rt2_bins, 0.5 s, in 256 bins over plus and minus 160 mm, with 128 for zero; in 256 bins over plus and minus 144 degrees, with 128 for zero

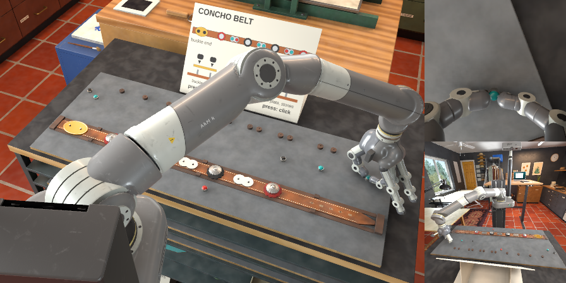R 436 -624 19, 0 0 -100, -73 -68 0, 8, tips 0 -19 158, 30 122 159, 0 13 159, -30 124 158. Base. Camera -344 -231 958, 69 5 -73, 7 -100 1

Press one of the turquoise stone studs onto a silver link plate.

0 128 128 136 128 128 128 255 128 130 128 128 119 135 128 126 128 128 122 133 128 128 128
